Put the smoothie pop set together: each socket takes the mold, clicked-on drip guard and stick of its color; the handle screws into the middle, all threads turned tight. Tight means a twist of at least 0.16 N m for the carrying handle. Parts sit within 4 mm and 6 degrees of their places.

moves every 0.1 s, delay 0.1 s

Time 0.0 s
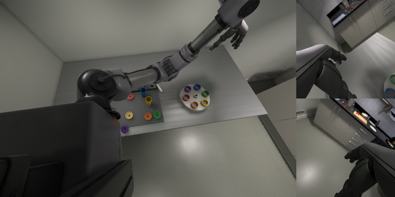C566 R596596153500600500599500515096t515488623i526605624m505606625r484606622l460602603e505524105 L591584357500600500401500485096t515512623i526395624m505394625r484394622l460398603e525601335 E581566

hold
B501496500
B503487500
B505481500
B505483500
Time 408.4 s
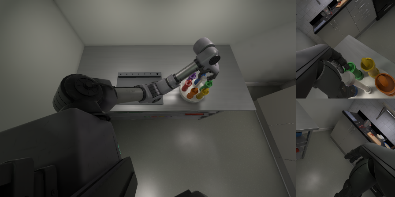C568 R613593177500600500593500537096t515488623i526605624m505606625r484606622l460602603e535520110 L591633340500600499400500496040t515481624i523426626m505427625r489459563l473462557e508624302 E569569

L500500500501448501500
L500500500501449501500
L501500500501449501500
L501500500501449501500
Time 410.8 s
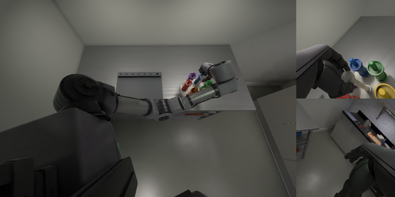C569 R613593177500600500593500537096t515488623i526605624m505606625r484606622l460602603e535521110 L590633340500600500456500410024t515474624i522435625m505435625r488459557l473461552e516621284 E569569

L500501500500548500500r500499499l500499499
L500501500500547500500r500498499l500499499
L500501500500548500500
L500501500500549500500
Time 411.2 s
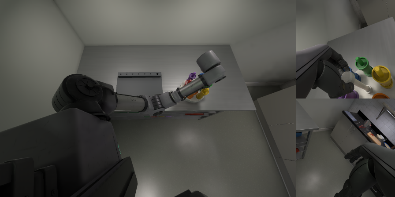C569 R613593177500600500593500537096t515488623i526605624m505606625r484606622l460602603e535521110 L591633340500600501408500461024t515474624i522435625m505435625r488457556l472460551e510625295 E569569

L500501500499550500500
L500501500499549501500
L500501500499549501500
L500501500499548500500t502478493i499511496m500510496
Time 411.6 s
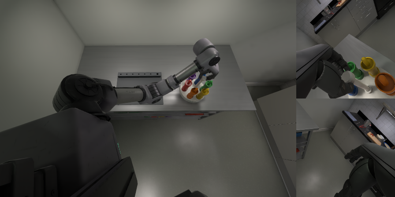C568 R613593177500600500593500537096t515488623i526605624m505606625r484606622l460602603e535521110 L591633340500600501405499532024t515474624i522435625m505435625r488457556l472460551e509620311 E569569

L499500500499541500500t501491498i500504499m500504499
L500500500499531500500t500500499i500499500m500499500
L500500500499518501500t500501500
L500500500499505501500i500499500m500499500
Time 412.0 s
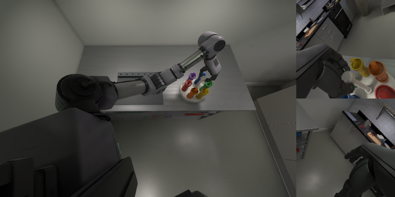C568 R613593177500600500593500537096t515488623i526605624m505606625r484606622l460602603e535521110 L590633340500600500430500572028t515477624i522433625m505434625r488457556l472460551e513611317 E569569

L500500500500493500500t499500500i500499500m500499500
L500500500500484500500t499501500i500497500m500497500
L500501500500471500500t500505500i501494500m500493500r500501502l500501502
L500501500500458500500r500501505l501502505
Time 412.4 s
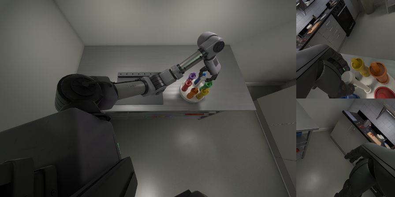C568 R613592177500600500593500537096t515488623i526605624m505606625r484606622l460602603e535521110 L591633340500600500415500553033t514478624i523430625m505431625r488457556l472460551e510616315 E569569

L500501499500453500500t501503500i500496500r500501505l501503506
L500500500500452500500t500499500r500501505l500501505
L501500501500451500500t500499500m500499500r500501505l500500504
L500500501501452500500r500501504
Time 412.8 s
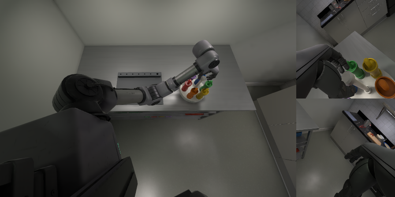C568 R613593177500600500593500537096t515488623i526605624m505606625r484606622l460602603e535520110 L591633340500600499401500484039t515480624i523426625m505427625r489459563l473462558e508625301 E569569

L500500500501452501500r500501503
L500500500500451501500
L501500500501452501500
L500500500501453501500t500499500i500501500m500501500
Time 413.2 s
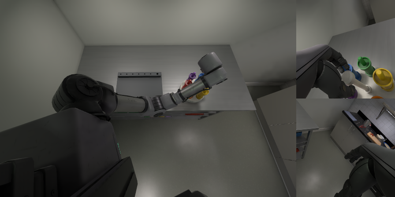C569 R613593177500600500593500537096t515488623i526605624m505606625r484606622l460602603e535520110 L590633340500600499437499422039t515480624i523426625m505426625r489460566l473462559e513624287 E569569

L500500499501451501500t500495500i500505500m500505500
L500500500501453501500
L501500500501459501500t500496500i500505500m500505500
L500499500501469501500t500496500i500505500m500505500
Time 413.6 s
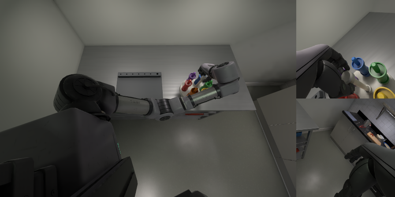C569 R613593177500600500593500537096t515488623i526605624m505606625r484606622l460602603e535521110 L590633340500600500500500400030t515476624i522431625m505431625r489460566l473462559e521615284 E569569

L500499500500483500500t500501500i500505500m500505500
Li500501500m500505500
Lt501495499i500502499m500502499
L500500499500500501500t502483496i499507498m500505497r500500498l500500499
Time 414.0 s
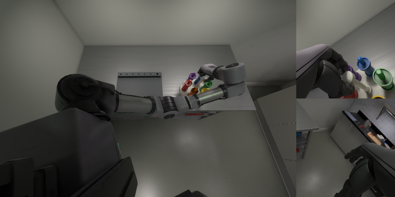C568 R613593177500600500593500537096t515488623i526605624m505606625r484606622l460602603e535521110 L590633340500600500515500401028t515477624i522434625m505435626r489460566l473462559e524612285 E569569

Lt502478494i499510497m500508496r500500497l500500497
L500500500t502480495i499511497m500509496
L500500501500501500500t502480494i499512496m500510496r500500497
L500500501500507500500t502479494i499513496m500511496r500500497l500500498
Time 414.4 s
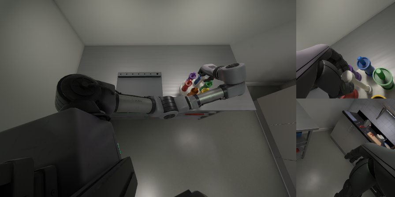C569 R613593177500600500593500537096t515488623i526605624m505606625r484606622l460602603e535521110 L590633340500600500515500401024t515474624i522434625m505435625r489460562l473462556e524612285 E569569

L500500500500516500500t502478493l500500498
L500500500499532499500t502477493r500499497l500500498
L500500500499544500500t502476493m500511496l500499498
L500500500500540500500t503474492i499514496m500512495r500499497l500499498
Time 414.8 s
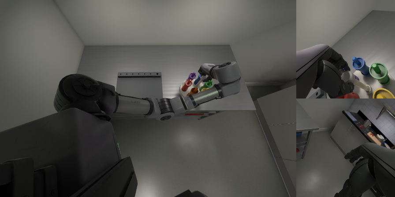C569 R613593177500600500593500537096t515488623i526605624m505606625r484606622l460602603e535521110 L590633340500600499472499404024t515474624i522434625m505435625r488459559l473462554e518619284 E569569

L500500500501527499500t503471490i499515495m500513494l500499498
L500501500500521499500i499516495r500499498l500499498
L500501500500518500500t500471489
L500501500500514500500m500512495r500499499l500499499
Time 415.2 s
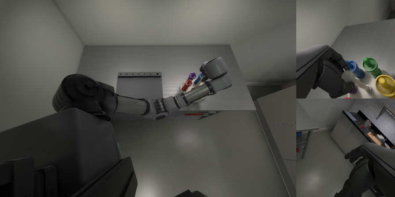C569 R613593177500600500593500537096t515488623i526605624m505606625r484606622l460602603e535521110 L590633340500600500441500420024t517474624i522434625m505436624r488458556l472460551e514623286 E569569

L500501500500509500500
L500500500500500500500
L500500500500497500500
hold
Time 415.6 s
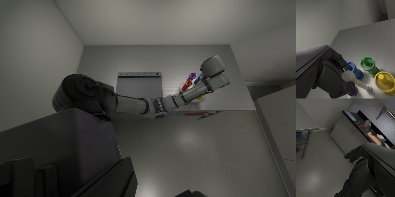C568 R613593177500600500593500537096t515488623i526605624m505606625r484606622l460602603e535521110 L590633340500600500437500422024t517474624i522434625m505436624r488457556l472460551e513624286 E569569

hold
Lt498471490
hold
L500501500500505500500
L500502500500510500500
L499502500500509500500
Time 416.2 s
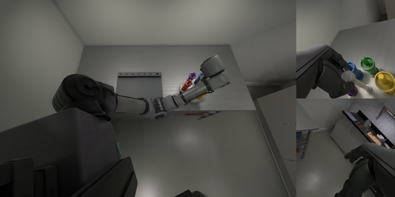C569 R613593177500600500593500537096t515488623i526605624m505606625r484606622l460602603e535521110 L590633340500600500433500426023t517474624i522434625m505436624r488457556l472460551e513624287 E569569

L499502500500505500500
Lt497472489
hold
Lt497474491i499515495m500511496
Lt498488497i500507498m500505498
Lt500500501i500499500m500500501
Lt500501500m500499500
hold
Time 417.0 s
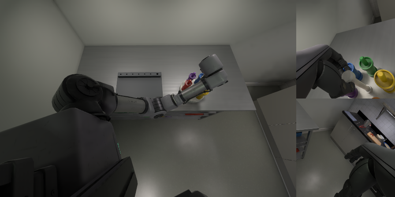C568 R613593177500600500593500537096t515488623i526605624m505606625r484606622l460602603e535521110 L590633340500600500430500429027t517476625i522432625m505435625r488457556l472460551e512625288 E569569

Lt500500499i500499500m500499499
Lt500501500i500498500m500498500
Lt500505500i501495500m500493500r500501502l500501501
Lt499505500i501495500m500491501r500501505l500501504
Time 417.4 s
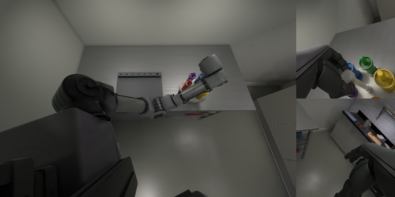C568 R613593177500600500593500537096t515488623i526605624m505606625r484606622l460602603e535521110 L590634340500600500429500429031t517477624i523430625m505432625r488457556l472460551e512625288 E569569

Lt499503500i500497500m500494501r500503506l500501504
L500499500t499500500m500498500r500502506l500501505
L500494500t499503500i500497500m500497500r500501505l500501504
L500486500t499506500i501494500m500494500l500501504
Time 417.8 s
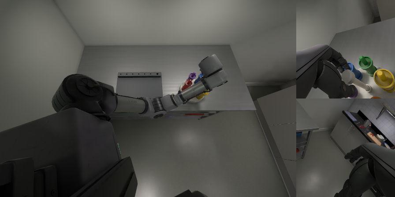C568 R613593177500600500593500537096t515488623i526605624m505606625r484606622l460602603e535521110 L590633340500600500429500429039t516480624i523426625m505426625r489460564l473462557e512625288 E569569

L500480500t499510500i501491500m500491500r500500502
L498475499i501492500m500492500
L488472494t500505500r500500501
L474473488
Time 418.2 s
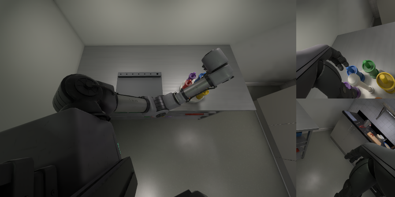C569 R613592177500600500593500537096t515488623i526605624m505606625r484606622l460602603e535521110 L588622339500600500429500429058t515490624i524416625m505416625r489460566l473462559e515622288 E569569

L464477483
L459481481
L458484481
L459487481
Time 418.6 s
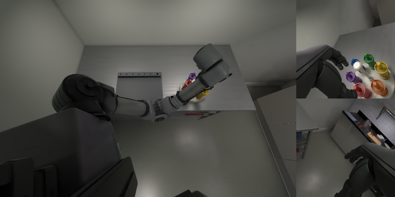C568 R613593177500600500593500537096t515488623i526605624m505606625r484606622l460602603e535520110 L571614332501600500429501429059t515490624i524416625m505416625r489460566l473462559e513625281 E569569

L467490485
L478493490
L488496495
L495499498
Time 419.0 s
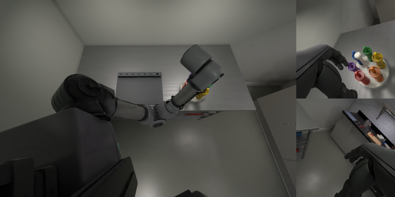C568 R613593177500600500593500537096t515488623i526605624m505606625r484606622l460602603e535520110 L561610327501600500429500429059t515490624i524416625m505416625r489460566l473462559e512626276 E569569

hold
hold
hold
hold
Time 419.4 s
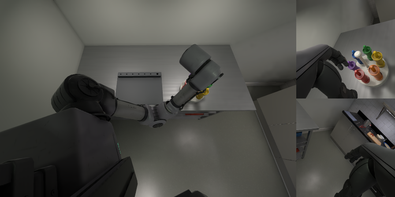C568 R613593177500600500593500537096t515488623i526605624m505606625r484606622l460602603e535521110 L560610327500600500429500429059t515490624i524416625m505416625r489460566l473462559e512626276 E569569

hold
hold
hold
hold
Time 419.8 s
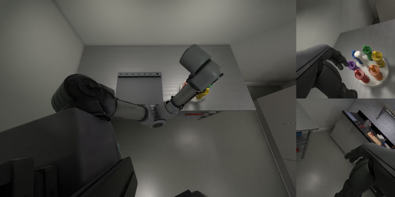C568 R613593177500600500593500537096t515488623i526605624m505606625r484606622l460602603e535521110 L561610327500600500429500429059t515490624i524416625m505416625r489460566l473462559e512626276 E569569

hold
hold
hold
hold
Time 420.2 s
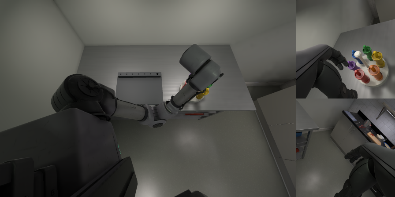C568 R613593177500600500593500537096t515488623i526605624m505606625r484606622l460602603e535521110 L561610327500600500429500429059t515490624i524416625m505416625r489460566l473462559e512626276 E569569

done
